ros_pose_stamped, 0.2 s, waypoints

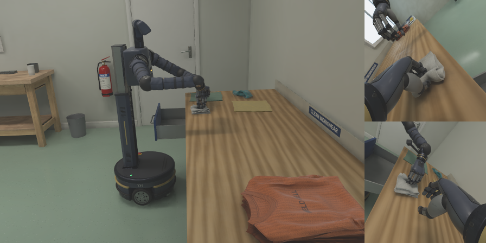R 509 -374 937, 7 27 -96, 24 93 28, 34, tips 15 22 124, 21 71 125, 4 71 126, -12 72 122, -27 74 109. L 489 -185 821, 1 -19 -98, -3 98 -19, 11, tips 17 -36 123, 21 -62 125, 4 -62 124, -13 -60 122, -28 -61 110. Base. Camera 480 -2319 1490, -5 94 -34, 100 4 -4
right_pose: {position: {x: 0.5086, y: -0.3738, z: 0.9375}, orientation: {x: 0.125, y: 0.982, z: 0.138, w: 0.017}}
right_gripper: {position: 0.0339}
right_thumb: {thumb_x: 0.0153, thumb_y: 0.0222, thumb_z: 0.1245}
right_index: {index_x: 0.0211, index_y: 0.0711, index_z: 0.1253}
right_middle: {middle_x: 0.0038, middle_y: 0.0711, middle_z: 0.1255}
right_ring: {ring_x: -0.0124, ring_y: 0.0717, ring_z: 0.1216}
right_little: {little_x: -0.0274, little_y: 0.0735, little_z: 0.1093}
left_pose: {position: {x: 0.4891, y: -0.1850, z: 0.8212}, orientation: {x: -0.016, y: 0.995, z: -0.097, w: 0.002}}
left_gripper: {position: 0.0110}
left_thumb: {thumb_x: 0.0169, thumb_y: -0.0363, thumb_z: 0.1226}
left_index: {index_x: 0.0208, index_y: -0.0621, index_z: 0.1247}
left_middle: {middle_x: 0.0042, middle_y: -0.0625, middle_z: 0.1244}
left_ring: {ring_x: -0.0130, ring_y: -0.0599, ring_z: 0.1216}
left_little: {little_x: -0.0276, little_y: -0.0610, little_z: 0.1095}
base: {forward: 0.0000, left: 0.0000, turn_left: 0.000}

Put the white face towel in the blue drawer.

right_pose: {position: {x: 0.5088, y: -0.3744, z: 0.9376}, orientation: {x: 0.125, y: 0.982, z: 0.138, w: 0.016}}
right_gripper: {position: 0.0342}
right_thumb: {thumb_x: 0.0154, thumb_y: 0.0220, thumb_z: 0.1245}
right_index: {index_x: 0.0210, index_y: 0.0703, index_z: 0.1253}
right_middle: {middle_x: 0.0038, middle_y: 0.0712, middle_z: 0.1255}
right_ring: {ring_x: -0.0124, ring_y: 0.0717, ring_z: 0.1215}
right_little: {little_x: -0.0274, little_y: 0.0731, little_z: 0.1093}
left_pose: {position: {x: 0.4895, y: -0.1902, z: 0.8289}, orientation: {x: -0.016, y: 0.995, z: -0.094, w: 0.001}}
left_gripper: {position: 0.0002}
left_thumb: {thumb_x: 0.0169, thumb_y: -0.0506, thumb_z: 0.1175}
left_index: {index_x: 0.0206, index_y: -0.0537, index_z: 0.1224}
left_middle: {middle_x: 0.0046, middle_y: -0.0588, middle_z: 0.1234}
left_ring: {ring_x: -0.0130, ring_y: -0.0583, ring_z: 0.1215}
left_little: {little_x: -0.0276, little_y: -0.0608, little_z: 0.1095}
